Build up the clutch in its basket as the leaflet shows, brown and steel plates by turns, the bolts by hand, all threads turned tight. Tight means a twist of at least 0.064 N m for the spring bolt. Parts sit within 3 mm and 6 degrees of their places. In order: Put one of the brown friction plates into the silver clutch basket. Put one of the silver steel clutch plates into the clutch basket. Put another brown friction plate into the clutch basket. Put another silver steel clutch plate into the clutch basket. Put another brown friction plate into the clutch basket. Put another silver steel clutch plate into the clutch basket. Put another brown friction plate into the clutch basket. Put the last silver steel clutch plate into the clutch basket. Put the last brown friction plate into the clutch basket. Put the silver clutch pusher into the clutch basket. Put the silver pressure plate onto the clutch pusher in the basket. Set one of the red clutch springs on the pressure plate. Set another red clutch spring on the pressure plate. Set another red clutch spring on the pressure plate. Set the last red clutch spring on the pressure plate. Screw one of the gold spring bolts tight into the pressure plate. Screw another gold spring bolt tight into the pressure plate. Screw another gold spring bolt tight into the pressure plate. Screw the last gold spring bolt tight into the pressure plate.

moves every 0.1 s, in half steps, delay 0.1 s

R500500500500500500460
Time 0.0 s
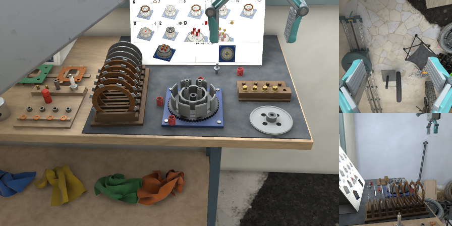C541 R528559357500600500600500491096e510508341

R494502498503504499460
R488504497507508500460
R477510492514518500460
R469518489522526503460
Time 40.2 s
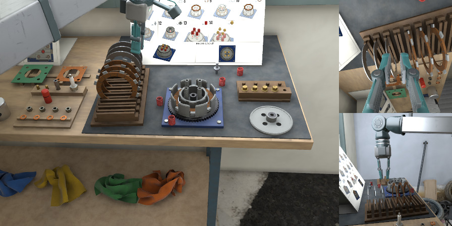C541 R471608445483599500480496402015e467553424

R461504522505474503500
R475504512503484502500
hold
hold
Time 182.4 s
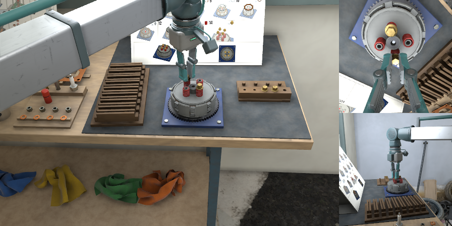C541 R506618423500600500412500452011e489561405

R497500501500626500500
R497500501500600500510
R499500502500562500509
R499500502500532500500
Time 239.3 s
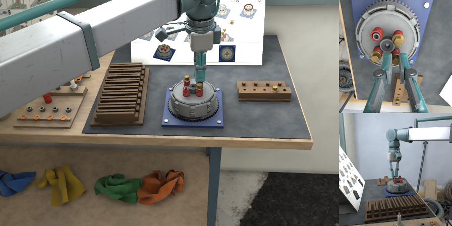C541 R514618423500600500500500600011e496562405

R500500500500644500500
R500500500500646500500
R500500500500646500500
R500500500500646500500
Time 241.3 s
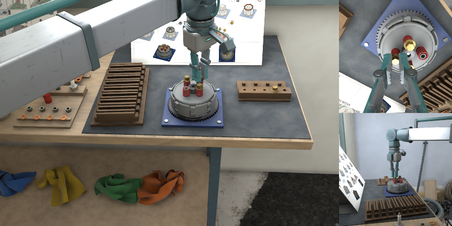C541 R514619423500600500416500446011e496562405

R499500502500642500500
R499500502500624500500
R499500502500600500510
R499500502501564498509
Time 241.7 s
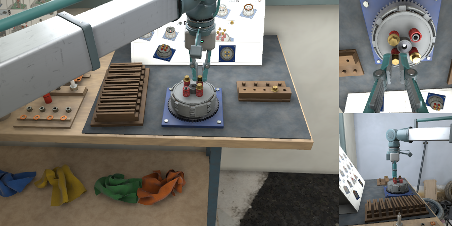C541 R514619423500600499402500520011e496562405

hold
hold
R500500500500494500500
R500500500500454500500
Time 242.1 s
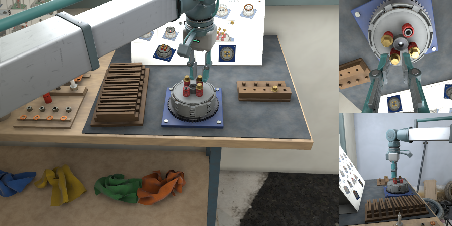C541 R514619423501600500408501540020e496562405

R500500500499408502500
R500500500499372502500
R500500500499358502500
R500500500500354500500
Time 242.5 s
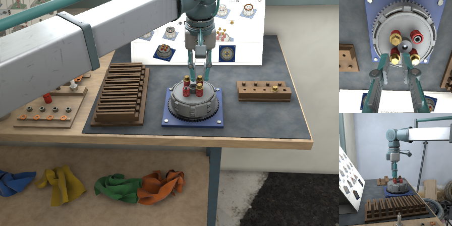C541 R514619423500600500400500491020e496562405

R500500500500354500500
R500500500500354500500
R500500500500354500500
R500500500500352500500
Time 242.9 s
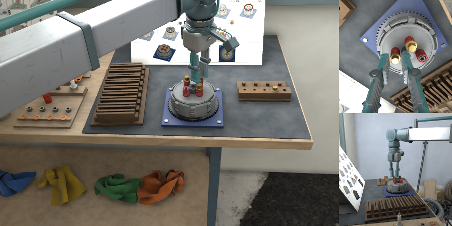C541 R514619423500600500439500420020e496562405

R500500500500352500500
R500500500500352500500
R500500500499354502500
R500500500499354502500
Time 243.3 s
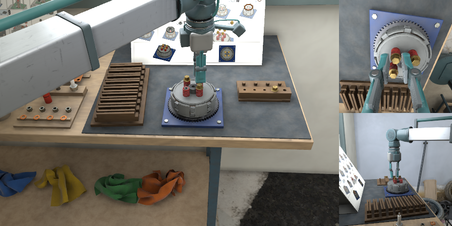C541 R514619423501600500519500402020e496562405

R500500500500354500500
R500500500500352500500
R500500500500352500500
R500500500500352500500
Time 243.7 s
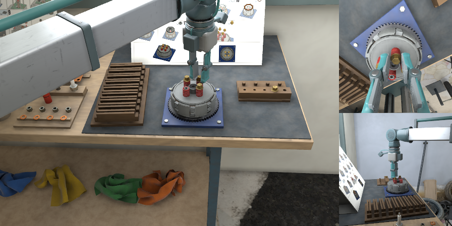C541 R514619423500600500585500448020e496562405

R500500500500354500500
R500500500500354500500
R500500500500354500500
R500500500500352500500
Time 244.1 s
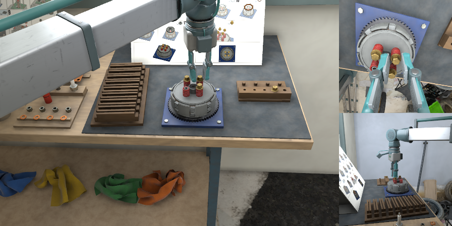C541 R514619423500600500596500528020e496562405

R500500500500352500500
R500500500500352500500
R500500500500356500500
R500500500500376500500
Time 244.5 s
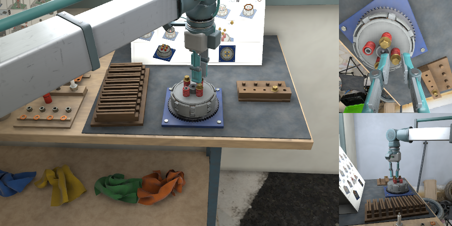C541 R514619423500600500543500590020e496562405

R500500500500400500500
R500500500500438500500
hold
hold
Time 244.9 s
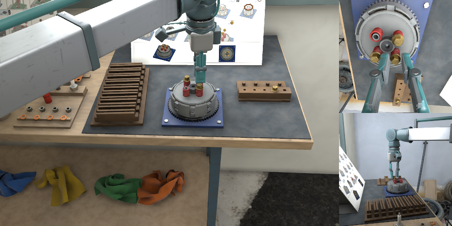C541 R514619423500600500491500600020e496562405

R500500500500498500480
hold
hold
hold
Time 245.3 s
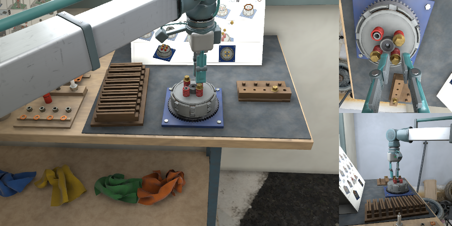C541 R514619423500600500488500599018e496562405

hold
hold
hold
hold
R500500500500546500500
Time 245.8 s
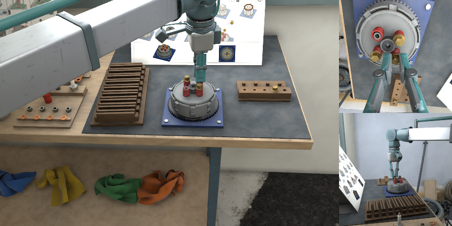C541 R514619423500600500488500599012e496562405

R500500500500592500500
R500500500500632500500
R500500500498644499500
R500500500498646499500
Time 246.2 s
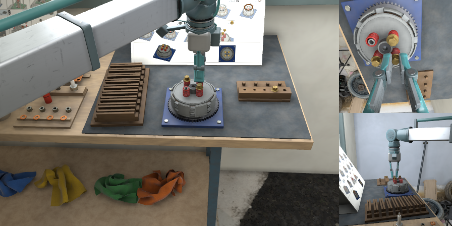C541 R514619423500600500527500596012e496562405

R500500500498646499500
R500500500500646500500
R498500499500648500500
R498500499500648500500
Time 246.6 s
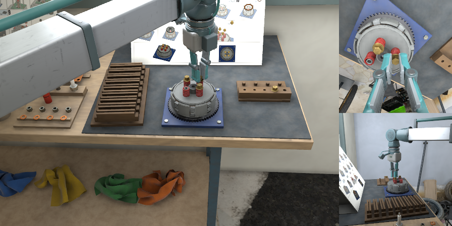C541 R514619423500600499589500545011e496562405

R498500499500648500500
R498500499500646500500
R498500499500646500500
R498500499500646500500
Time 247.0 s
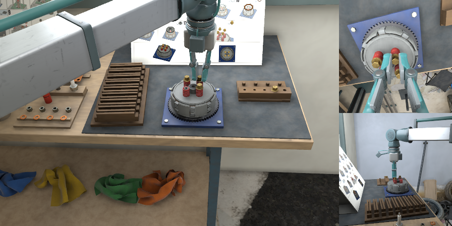C541 R514619423500600500593500463011e497562405

R498500499500648500500
R497500501500648500500
R497500501500648500500
R497500501500646500500
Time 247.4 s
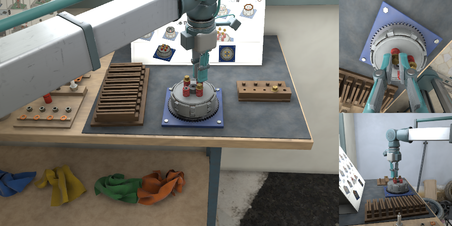C541 R514619423500600500535500406011e497562405

R497500501500644500500
R497500501500628500500
R497500501500604500500
R497500501500566500500
